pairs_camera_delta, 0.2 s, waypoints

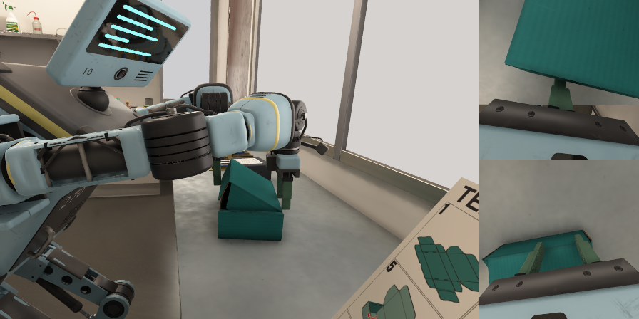R 109 98 710, 0 97 26, 3 26 -97, 60. L -63 59 800, 2 97 25, 4 25 -97, 0. Base. Camera 351, 5 -97 -25

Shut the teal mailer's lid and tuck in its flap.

R: position x=-2 y=+8 z=+2 rotation rx=-0.9 ry=+0.0 rz=+0.4 grip=+1 | L: position x=+11 y=+12 z=+3 rotation rx=-0.3 ry=+0.3 rz=+0.0 | base forward=+0 left=+0 turn_left=+0.1
